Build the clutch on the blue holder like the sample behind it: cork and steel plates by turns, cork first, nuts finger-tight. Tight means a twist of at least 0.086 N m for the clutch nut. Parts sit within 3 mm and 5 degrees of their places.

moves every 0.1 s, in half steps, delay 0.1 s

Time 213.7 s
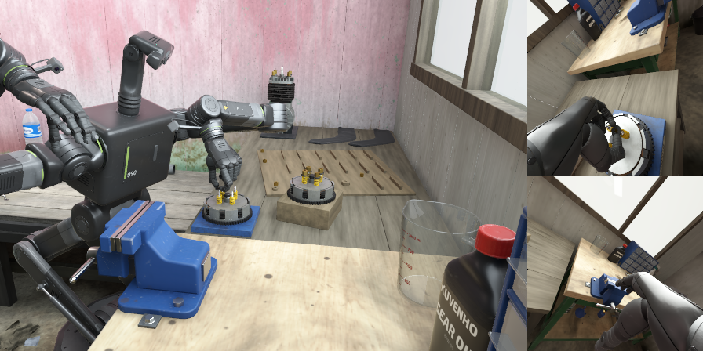C521 R408563459530594483582465454096t515488623i521606624m504606625r487607622l472604602e334588451 L473614524500600500439500579007t518469607i518439608m506456564r490457556l478458551e508582604

L500520502
hold
L498504502
hold
hold
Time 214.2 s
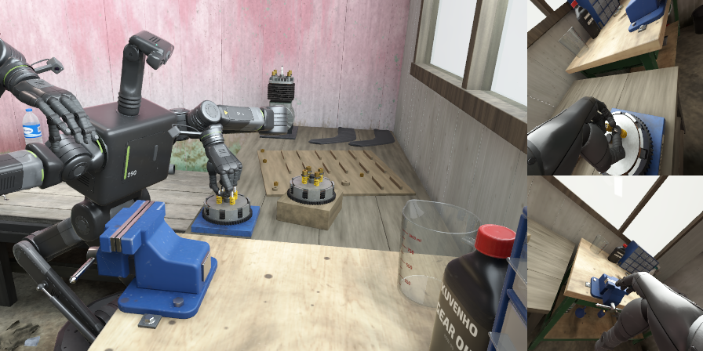C521 R408563459530594483582465454096t515488623i521606624m504606625r487607622l472604602e334588451 L473617524500600500439500579007t518469607i518439608m506456564r490457556l478458551e508583604

hold
Lt500498498i500502499
L498500504t501500500i500501500
Lt500501500i500499500
Lt500502500i500498500
L500496504t500503500i500497500
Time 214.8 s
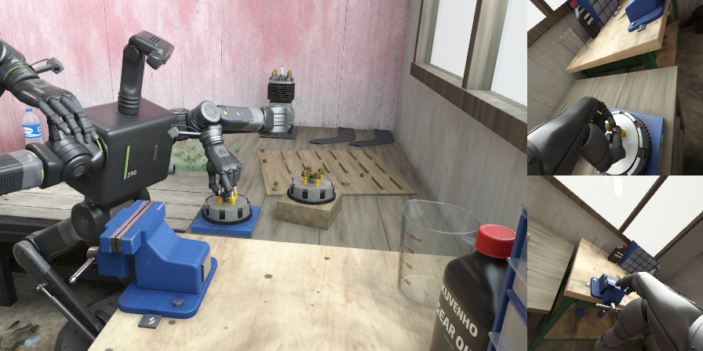C521 R408563459530594483582465454096t515488623i521606624m504606625r487607622l472604602e334588451 L473618524500600500439500579007t518469607i518439608m506456564r490457556l478458551e508584604

L500490504t499506500i499493500m500501503r500502502l500501501
L504468510t499506501i499493500m500500506r500501504l500500503
L511452522t499504500m500500506r500501504l500501504
L532460551500498500500t500501499m500500506r500503504
L554484580m500501505r500502504l501503504
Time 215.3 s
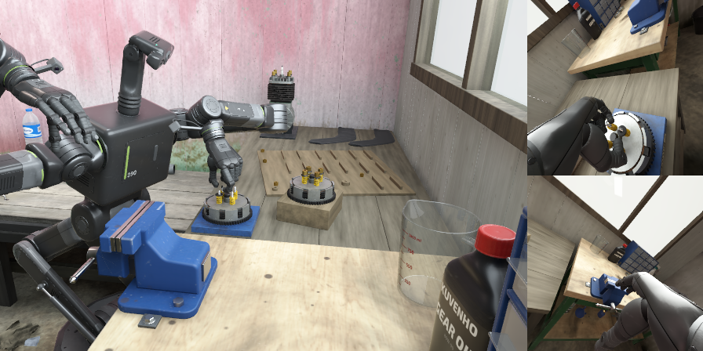C521 R408563459530594483582465454096t515488623i521606624m504606625r487607622l472604602e334588451 L474613526500600500439500579018t517477607i517430608m506456569r490458560l478459554e508581606

L568504597500496500500l501502503e508522628
L569512601m500500502r500500502l501501503e496524634
L566514599500498500500r500500502e484526635
L566514597500498500500e474530633
L568514599500496500500r500499501l500500501e462528632
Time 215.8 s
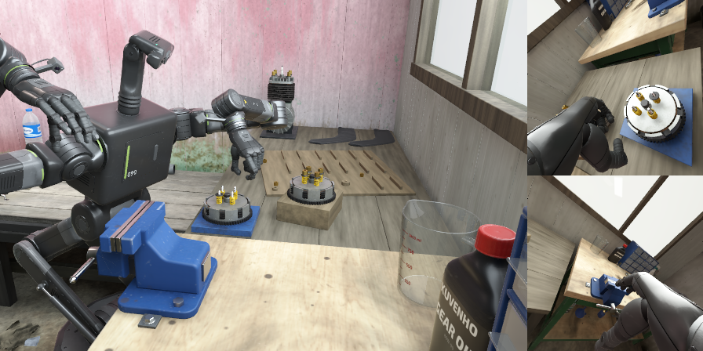C521 R408563459530594483582465454096t515488623i521606624m504606625r487607622l472604602e334588451 L491613550500600500437500578018t517476606i517430608m506457574r490461565l479461559e507587642

L569516601r500499501e450522628
L569516601500496500500
L568518599
L568520599502496500500
L566522597
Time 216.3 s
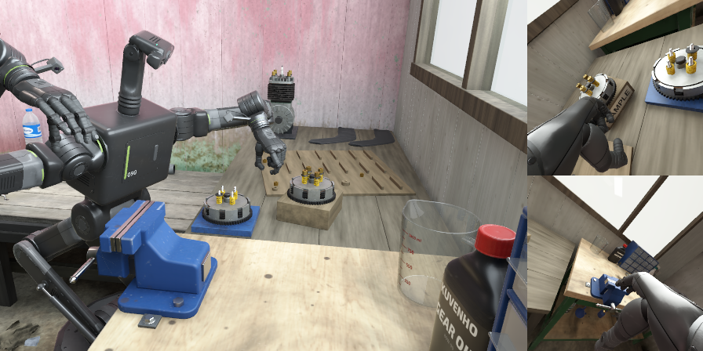C521 R408563459530594483582465454096t515488623i521606624m504606625r487607622l472604602e334588451 L508618574499600500435500576018t517476606i517430608m506457574r490460566l479461560e492592671

L566522597500496500500
L566524595
L564524593500498498500
L558526586500498498500
L541532560
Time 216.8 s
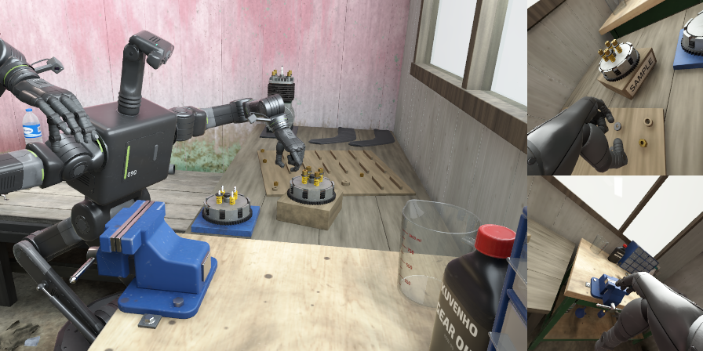C521 R408563459530594483582465454096t515488623i521606624m504606625r487607622l472604602e334588451 L525624598500600500433500574018t517476606i517430608m506457574r490460566l479461560e476592687

L524536535500498500500
L509526514
L502510504
hold
hold
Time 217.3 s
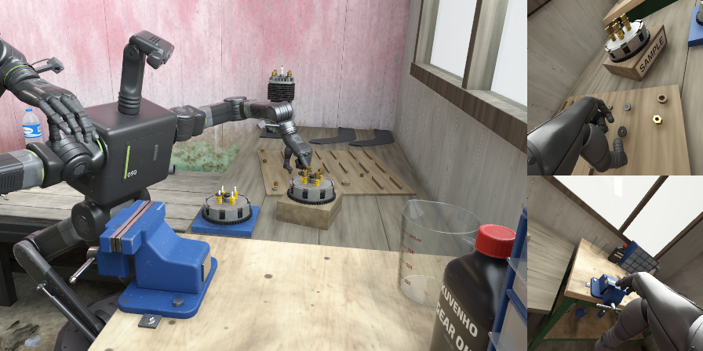C521 R408563459530594483582465454096t515488623i521606624m504606625r487607622l472604602e334588451 L529630604500600500432500574018t517476606i517430608m506457574r490460566l479461560e473591689

hold
hold
L498498498
L498498496
hold
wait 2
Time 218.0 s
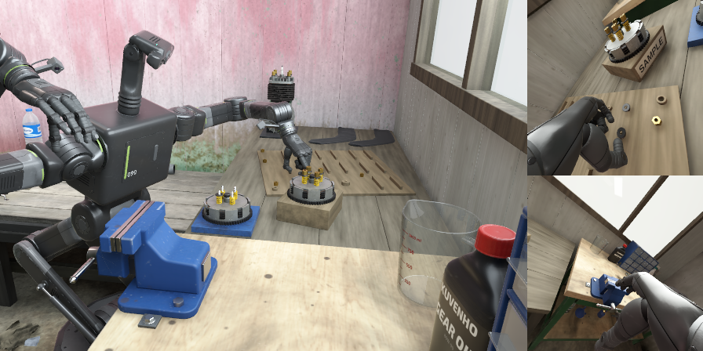C521 R408563459530594483582465454096t515488623i521606624m504606625r487607622l472604602e334588451 L529630604500600500432500574018t517476606i517430608m506457574r490460566l479461560e473591689

L500512500
L500524500
L500528502
L500520502
L498512500
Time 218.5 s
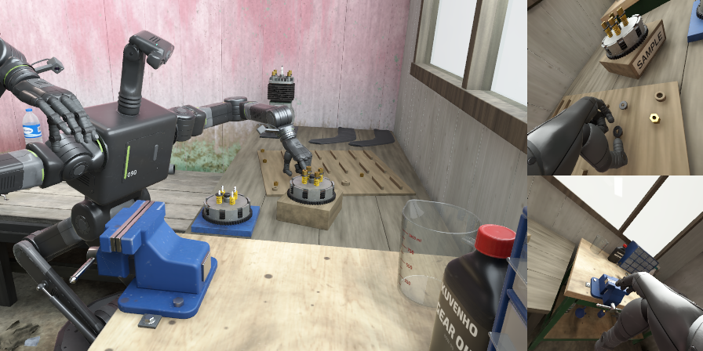C521 R408563459530594483582465454096t515488623i521606624m504606625r487607622l472604602e334588451 L529635604500600500432500574018t517476606i517430608m506457574r490460566l479461560e473591689

L498504500
hold
hold
Lt500495500i501506499
hold
hold
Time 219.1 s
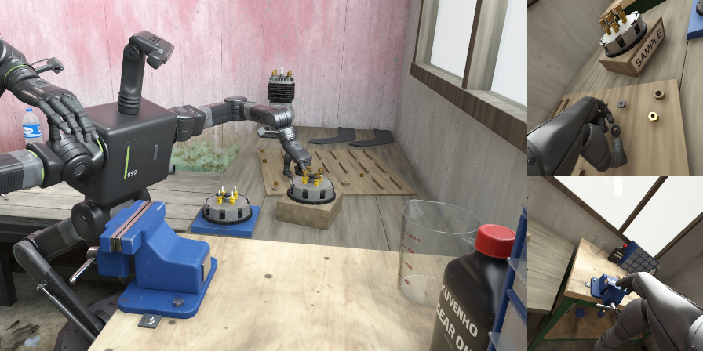C521 R408563459530594483582465454096t515488623i521606624m504606625r487607622l472604602e334588451 L529635604500600500432500574013t517473606i518434608m506457574r490460566l479461560e472591689

Li500505500
Lt500499500
Lt500498500i500505500
Lt500497500i500502500
Lt500496500i500499500
